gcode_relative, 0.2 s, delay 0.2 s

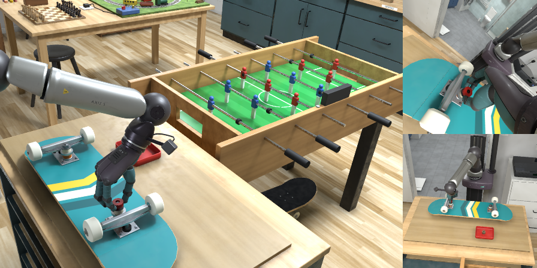R 499 -135 112, 0 0 -100, -100 -9 0, 19, tips 16 29 124, 24 63 126, 6 63 126, -10 43 56, -22 42 51. Camera 197 -854 774, 51 69 -52, 82 -57 6

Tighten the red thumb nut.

G91 G1 X-0.2 Y-0.3 Z0.2 A0.0 B0.0 C9.3 S33.1
M100 (thumb) 0.0 -1.7 -0.1
M100 (index) -0.9 4.2 0.0
M100 (middle) 0.0 4.6 0.2
M100 (ring) 0.4 -2.5 3.2
M100 (little) -0.7 -0.2 3.3
